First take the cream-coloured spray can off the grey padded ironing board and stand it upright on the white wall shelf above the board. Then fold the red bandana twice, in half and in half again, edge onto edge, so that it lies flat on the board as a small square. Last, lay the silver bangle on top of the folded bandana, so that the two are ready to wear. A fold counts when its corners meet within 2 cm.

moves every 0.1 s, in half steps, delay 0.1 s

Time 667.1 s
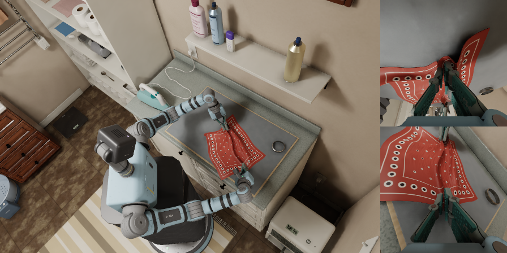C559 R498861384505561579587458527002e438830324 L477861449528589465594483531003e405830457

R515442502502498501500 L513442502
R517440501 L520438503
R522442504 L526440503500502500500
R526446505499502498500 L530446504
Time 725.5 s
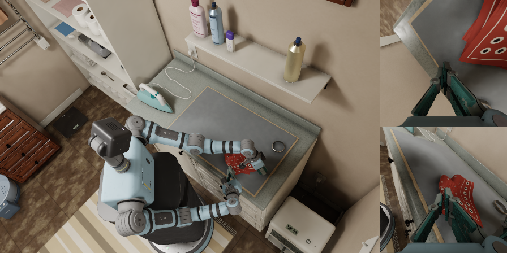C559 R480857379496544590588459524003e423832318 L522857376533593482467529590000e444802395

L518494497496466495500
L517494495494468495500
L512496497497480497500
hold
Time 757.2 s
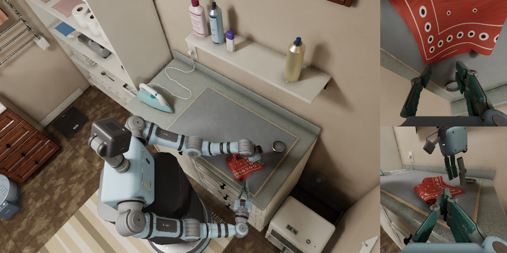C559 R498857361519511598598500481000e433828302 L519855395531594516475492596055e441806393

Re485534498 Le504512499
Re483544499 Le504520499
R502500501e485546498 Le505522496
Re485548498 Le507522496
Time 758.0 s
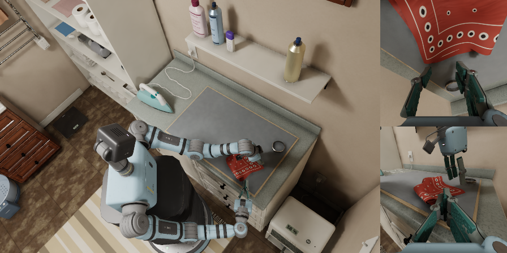C559 R499857361519511598598500481000e428843302 L519855395532594516475492596055e443815393

Re498540499 Le510516499
R500502500e499534498 Le510512499
Re500528500 L500504500e508510500
Re502520499 Le506504500
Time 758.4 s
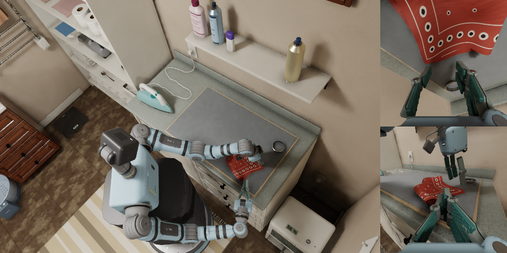C559 R499857361519511598598500481000e428851301 L519855395531594516475492596055e444820393

R500504500
R500504500
hold
hold
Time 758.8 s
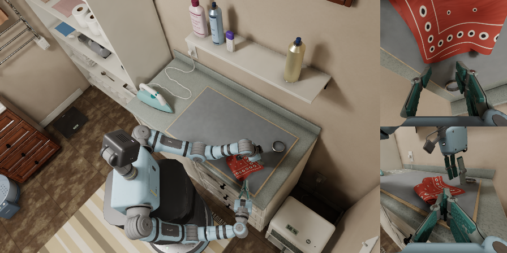C559 R499857361519511598598500481000e428854301 L519854395532594516475492596055e445821393

hold
L493504506503486503492
L489506512506472505485
L487506512507464504500
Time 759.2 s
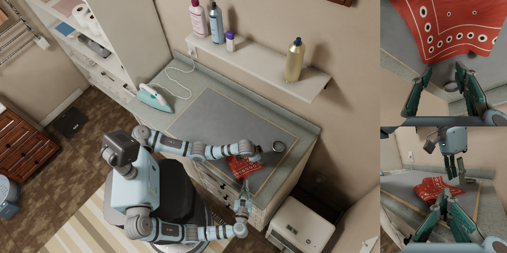C559 R499857361519511598598500481000e428854301 L518855396529594519469490595047e445821392

L487506512507464504492
L486506515507464504500
L486504515507466504493
L486504515507464504500
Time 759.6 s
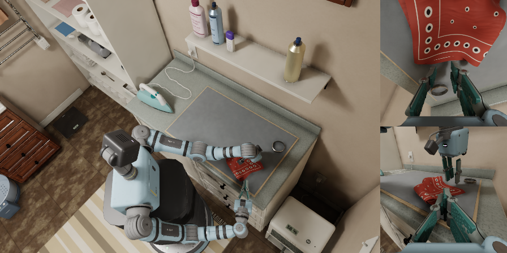C559 R499857361519511598598500481000e428854301 L516856399520593530447484583030e446817391

L489506512507466502500
L492516507504480501500
L497524503501492502500
L500526500
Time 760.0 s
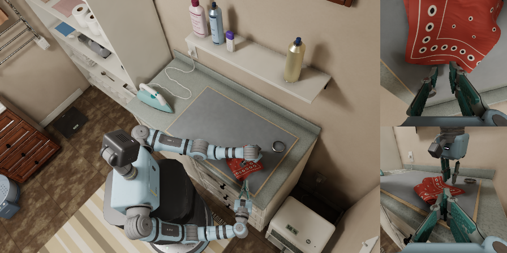C559 R499857361519511598598500481000e428854301 L513858401512592537432480571026e448811391

L500522500
L500518500
L500514500499502498504
L500510500
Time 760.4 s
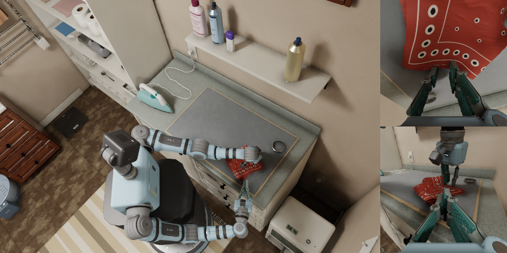C559 R499857361519511598598500481000e428854301 L513861401512592537432480571025e448810391

L499508502498500499508
L499508502498500499500
L497508505497500497504
L495508506
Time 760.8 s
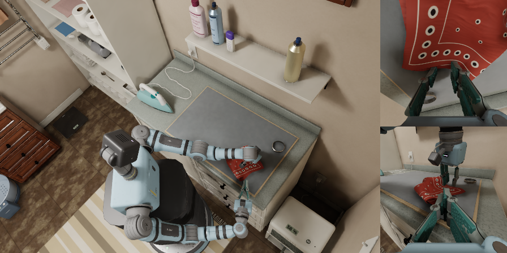C559 R498857361519511598598500481000e428854301 L513861401513593536432482571033e447814391

L495506506498500499504
L495508506498500499500
L495508506498500499503
L496506507498500499500
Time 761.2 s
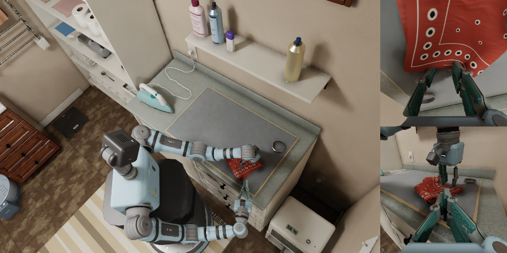C559 R498857361519511598598500481000e428854301 L512861402515593534432485571043e445819392

L495506506498500499504
L495508506498500499500
L497508505
L497508505
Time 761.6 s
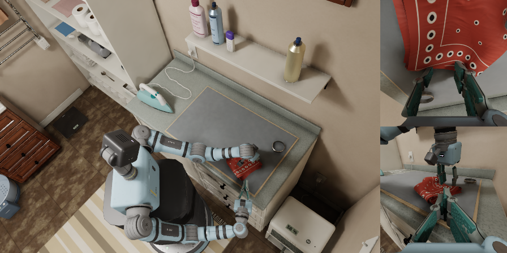C559 R498857361519511598598500481000e428854301 L512862403516593532432487572049e444822392

L497508505500500500500
hold
hold
hold
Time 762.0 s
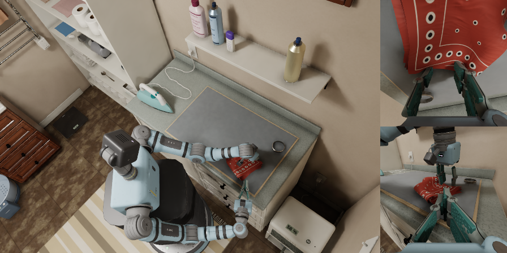C559 R498857361519510598598500481000e428854301 L511862403517593532431488572049e444823392

hold
L501508502500500500496
L502506501501500502493
L502506499501500502493
L504508499501500502495
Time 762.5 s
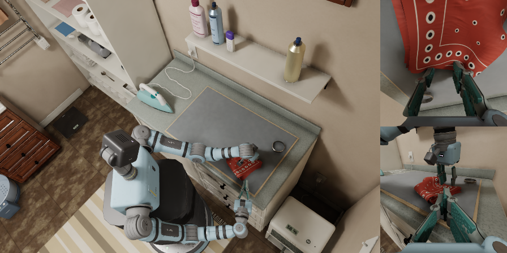C559 R498857361519511598598500481000e428854301 L511861403516593532431487572042e444823392

L505508496
L505508496502502501500
L505506496
hold
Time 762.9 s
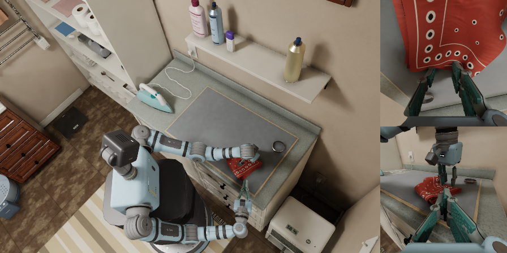C559 R498857361519511598598500481000e428854301 L512861403515593534432485572038e445821392

L505498496
L506490498
L510480497
L512472499
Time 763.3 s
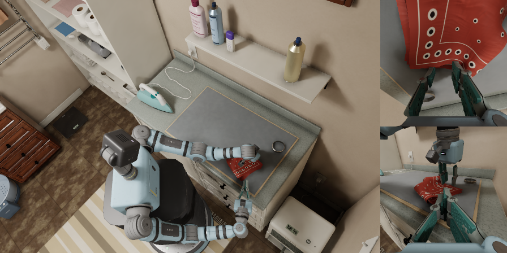C559 R499857361519511598598500481000e428854301 L513860402515593534432485572038e445819392

L515468500
L514474504
L509486504
hold
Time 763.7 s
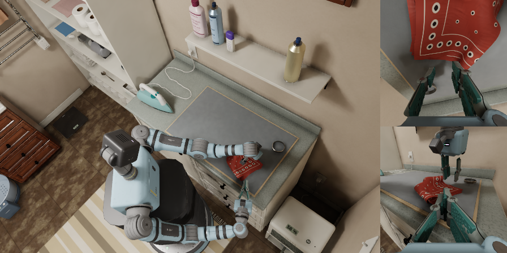C559 R498857361519511598598500481000e428854301 L515854402515593534432485572038e448812392

hold
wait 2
L498502501
hold
hold
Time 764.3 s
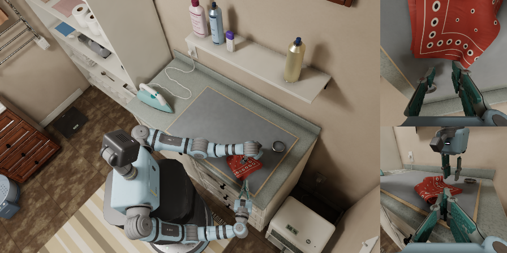C559 R499857361519511598598500481000e428854301 L515854403515593533432485572038e448811393

hold
R503502510493496498500 L502500493498506499495
R504504520486490496500 L504500486493512498486
R506504527480486495500 L508502479488520495500
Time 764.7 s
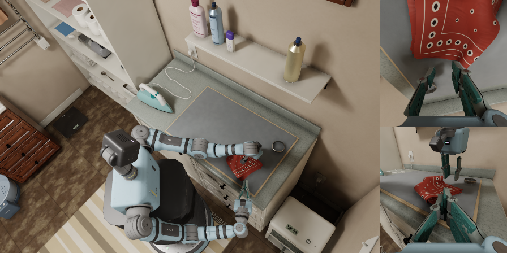C559 R499858361518512598598499482000e428853302 L515854402516593533433486573036e448812393

R506504529477484494500 L512502476486526494490
R507502531477484494500 L511502474485528492500
R507502531477484494500 L510504470483530492494
R507502531477484492500 L511508468483530492500
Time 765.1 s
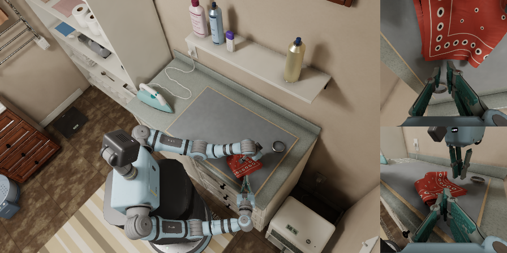C559 R500858367508525596600493493000e435847307 L517853397524595521445495584014e446817393

R506504529477484492500 L512510469483532492500
R506504529477484494500 L512512469483532492500
R507504523482486495500 L512512469484530494491
R504502515489492497500 L512516469482530495500
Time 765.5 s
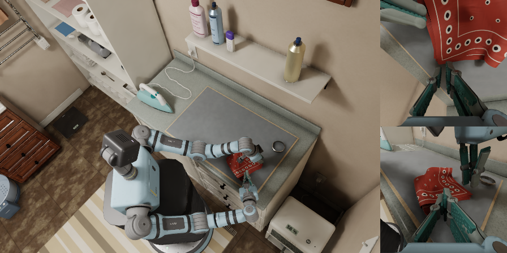C559 R501858373500538593599489505000e442839312 L519855392531595506463506593010e445821394

L510516470481528493500
L509514474486524494500
L507510481490518495500
L504506491493512498500
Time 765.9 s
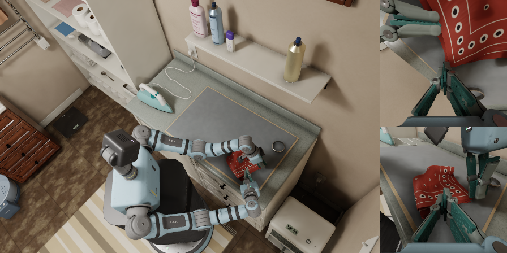C559 R501858376496544590599488511000e444835314 L522858385535593487484520597000e445823397

hold
hold
hold
R500508500 L499508496
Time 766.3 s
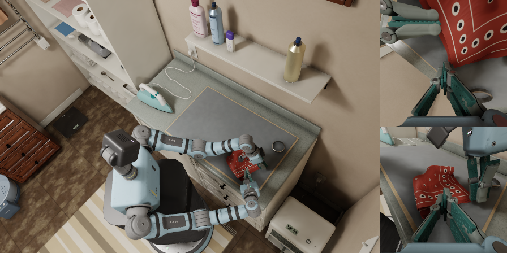C559 R501858376496544590599488510000e444835314 L523858384535592482490523597000e445823398

R500514500 L501516496
R502516501 L499518496
R502514501 L500518500
L501516502
